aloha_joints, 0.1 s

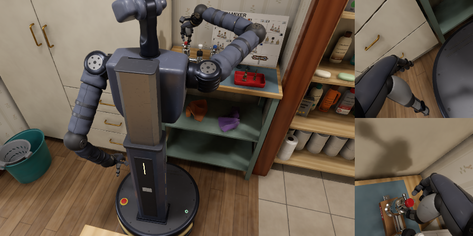R joints 107 38 -95 99 90 -58 23, 572 -77 1029, 1 0 -100, 76 65 0, 21, tips 15 21 124, 15 71 125, 7 43 74, -10 40 66, -21 39 59. L joints -46 13 -13 74 51 14 -36, 68 242 409, 0 0 -100, -100 0 0, 96, tips 15 12 123, 21 -106 124, 4 -106 125, -13 -107 122, -28 -104 102. Torso joints 626. Base. Camera -770 -228 1673, 72 10 -68, 16 -99 1
[-0.810, 0.232, -0.222, 1.298, 0.893, 0.250, -0.623, 1.00, 0.015, 0.012, 0.123, 0.021, -0.106, 0.124, 0.004, -0.106, 0.125, -0.013, -0.107, 0.122, -0.028, -0.104, 0.102, 1.865, 0.671, -1.666, 1.726, 1.562, -1.018, 0.406, 0.22, 0.015, 0.021, 0.124, 0.015, 0.071, 0.125, 0.007, 0.043, 0.074, -0.010, 0.040, 0.066, -0.021, 0.039, 0.059, 0.626, 0.000, 0.000, 0.000]

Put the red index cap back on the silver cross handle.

[-0.810, 0.232, -0.224, 1.296, 0.893, 0.252, -0.622, 1.00, 0.015, 0.012, 0.123, 0.021, -0.106, 0.124, 0.004, -0.106, 0.125, -0.013, -0.107, 0.122, -0.028, -0.104, 0.102, 1.892, 0.680, -1.643, 1.727, 1.593, -1.054, 0.395, 0.21, 0.015, 0.022, 0.124, 0.015, 0.071, 0.125, 0.007, 0.043, 0.074, -0.010, 0.040, 0.067, -0.021, 0.039, 0.059, 0.626, 0.000, 0.000, 0.000]
